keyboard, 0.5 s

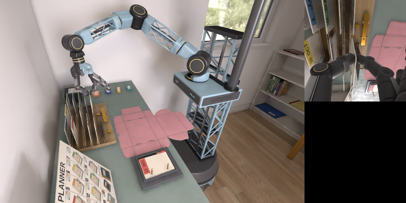R -355 498 842, 13 99 -5, 92 -11 37, 0, tips 0 -11 174, 30 113 167, 0 8 177, -30 113 167. Base. Camera 717, 2 55 84, 100 -3 0

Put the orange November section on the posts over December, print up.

> d22 r97 w9 index 0 -11 6 ring 0 -4 2
